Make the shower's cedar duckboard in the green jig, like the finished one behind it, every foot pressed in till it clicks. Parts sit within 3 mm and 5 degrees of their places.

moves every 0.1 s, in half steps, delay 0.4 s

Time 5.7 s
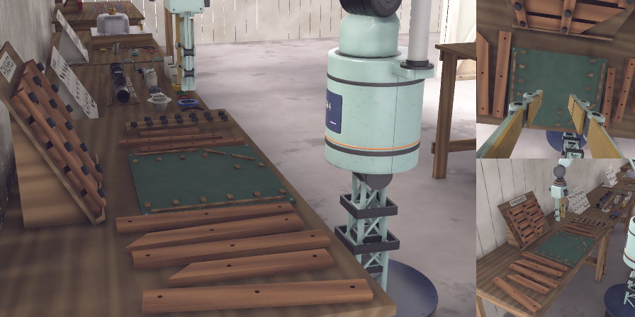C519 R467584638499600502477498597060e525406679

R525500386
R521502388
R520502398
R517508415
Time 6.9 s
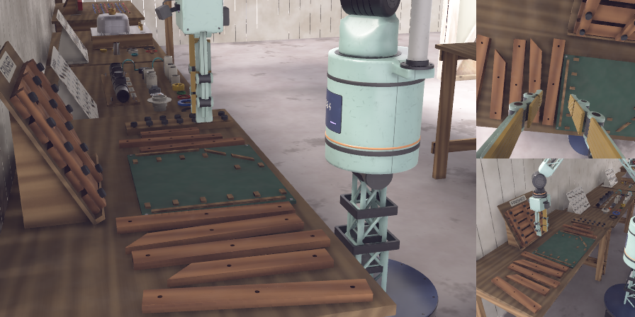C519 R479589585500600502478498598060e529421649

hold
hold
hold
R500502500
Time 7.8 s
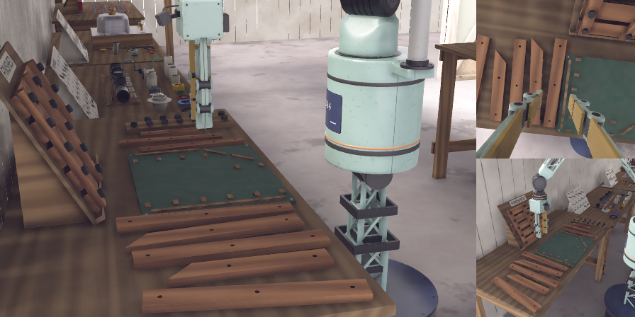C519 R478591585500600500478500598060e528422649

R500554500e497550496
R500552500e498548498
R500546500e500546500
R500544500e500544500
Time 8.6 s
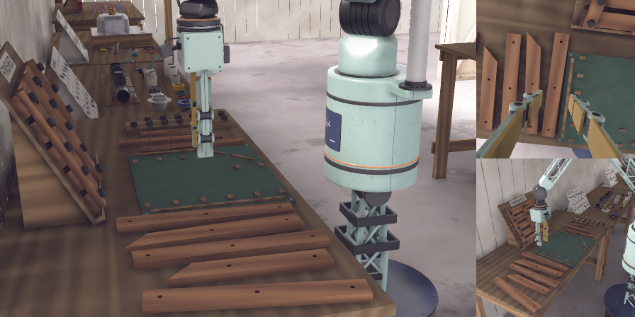C519 R478609585500600500478500598060e528440649

R500546500e500544500
R500544500e500544500
R500542500e500544502
R500544500e500544502
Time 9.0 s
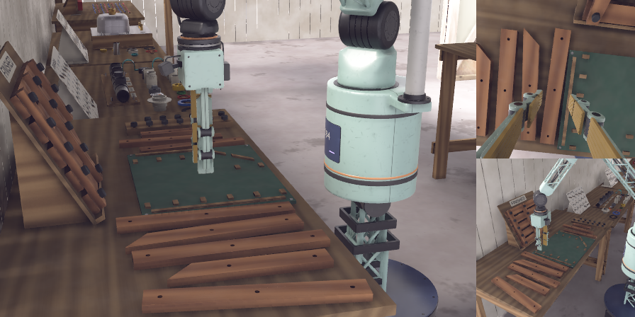C519 R478618585500600500478500598060e528449649

R500544500e500544500
R500544500e500544500
R500544500e500544500
R500542500e500544502
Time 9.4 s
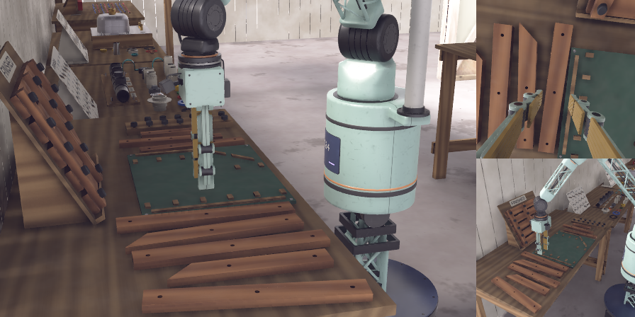C519 R478627585500600500478500598060e528458649

R500534500e503540506
R500524500e503530506
R500512500
hold
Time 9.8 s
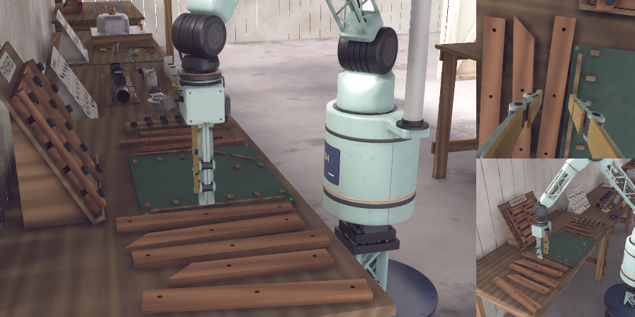C519 R478637585500600500478500598060e528467649

hold
hold
hold
R504504497
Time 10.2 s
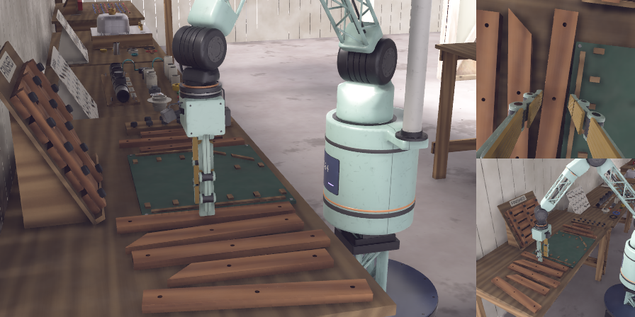C519 R478641585500600500478500598060e528471650

R506508497
R506514497
R504516499
R502518500
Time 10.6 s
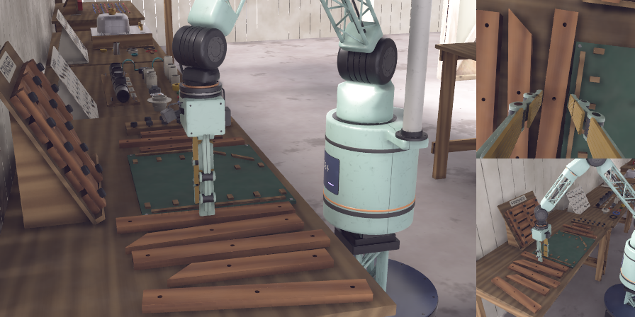C519 R479641584500600500478500598060e528471649

R502514500
R500510500
R500506500
R500504500500500500460
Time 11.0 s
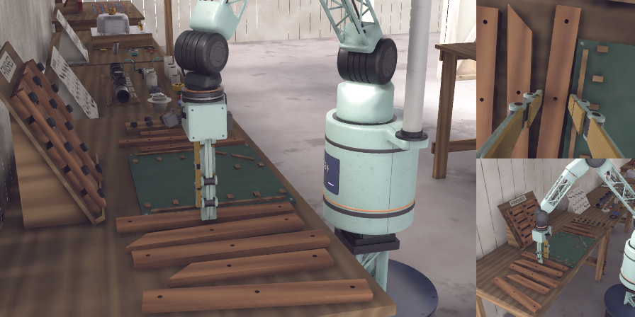C519 R480644584500600500478500598060e528472648

R500502500500500500460
R500500500500500500460
hold
R500500500500500500460
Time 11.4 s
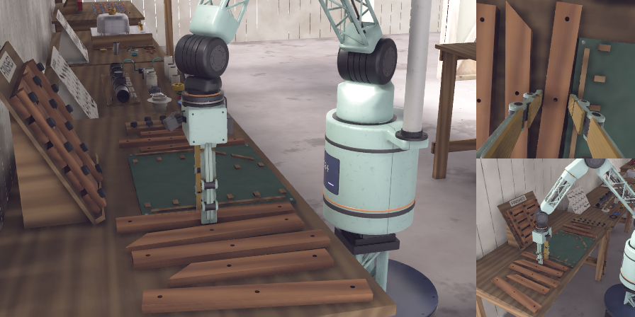C519 R480645584500600500478500598060e527473647

R500500500500500500490
R500500500500500500490
R500500500500500500490
hold
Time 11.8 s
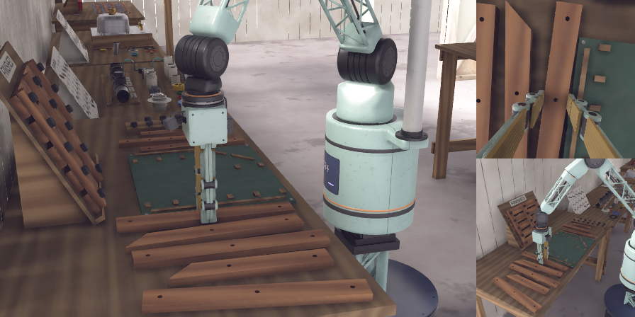C519 R480645584500600500478500598051e527473647

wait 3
R506488501
R515472504500502500500
R524454511500504500500
R527446521500508500500
R520450532500516498500
R505460540500524498500
R484482547502532498500
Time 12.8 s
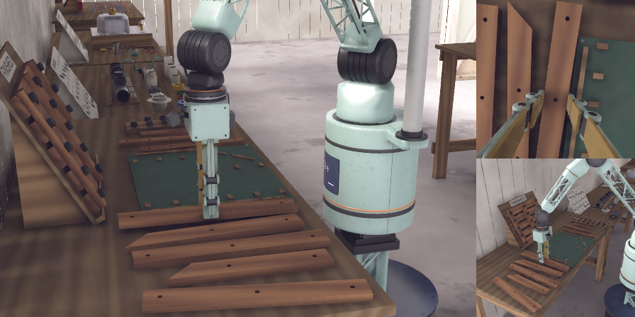C519 R482640585499600500480500598051e531469650

R470492548502538498500
R459502552502540498500
R457500552502540500500
R455500553502540502500
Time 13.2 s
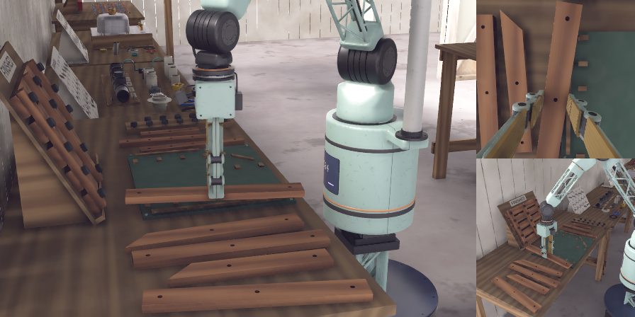C519 R484632593499600499496501600051e534462658

R457498552502540502500
R457498552502540502500
R457498552502540500500
R456500550502542502500
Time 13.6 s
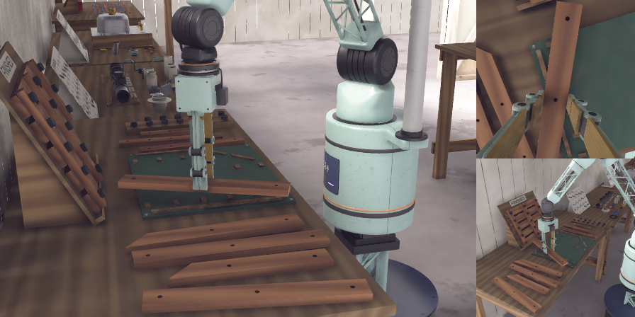C519 R475632603501600499525500597051e529462664

R455500553502540502500
R457500552502540502500
R457500552500540502500
R456500550500540502500
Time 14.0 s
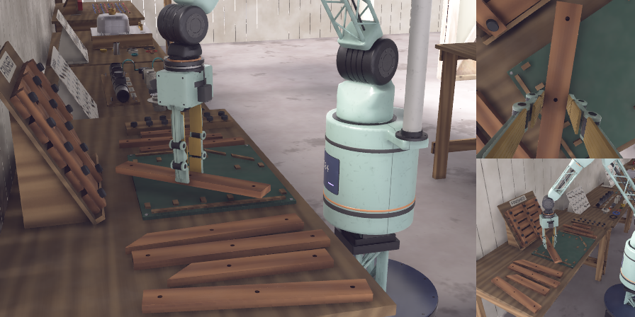C519 R466632614501600500552500585051e524461669

R457498552500540502500
R454498551503540504500
R456498550501540506500
R458500548501538508500
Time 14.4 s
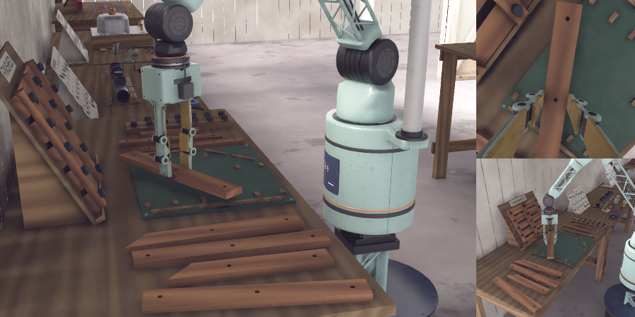C519 R457632625500600499575500567051e519461675

R462500546499536510500
R469506537501530510500
R474512530501522510500
R482522519501514508500
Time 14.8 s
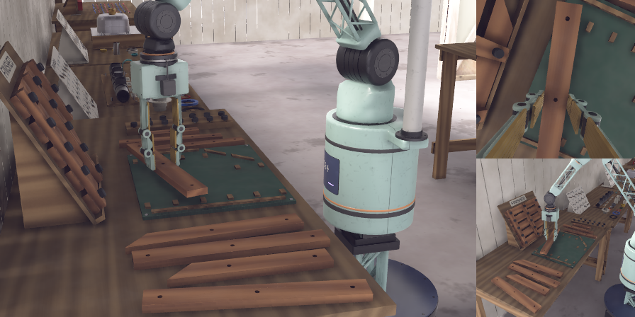C519 R448632635498600499591502542051e516460681

R489526512501510504500
R495524505
R500518502
R502508500500500502500
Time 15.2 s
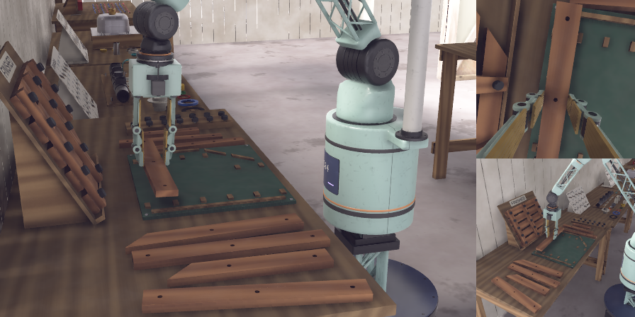C519 R443635642492600500596508526051e514461684

hold
R500500500
hold
hold
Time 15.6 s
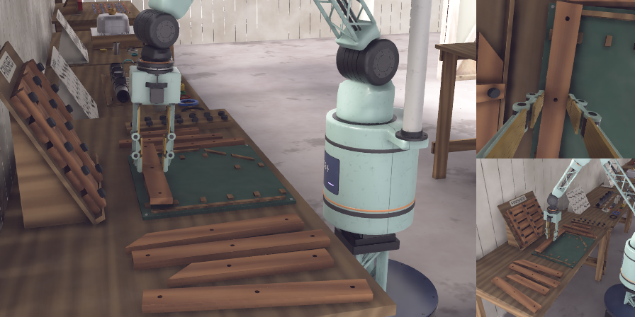C519 R442639642491600500597509524051e512462682

hold
R500504500
R502510500
R502512500
R502508498
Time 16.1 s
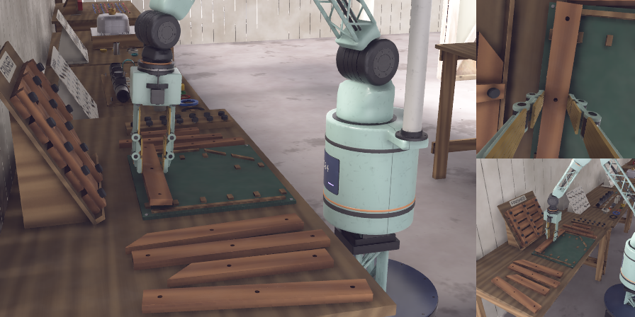C519 R442639642491600500597509524051e512462682

R501504496
R501502494498498500500
R500504498
R500506500496500499500
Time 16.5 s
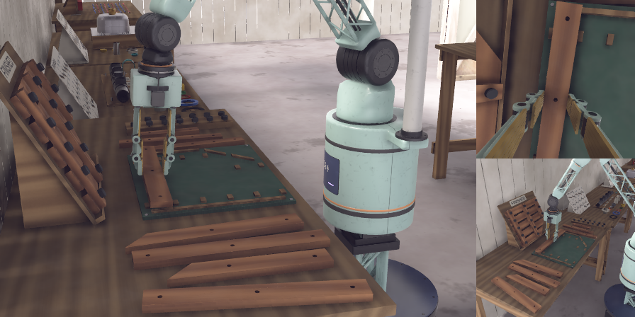C519 R442641642491600500597509524051e511463681

R502504502
R506500503
R504502501501500496500
R500504502503500492500
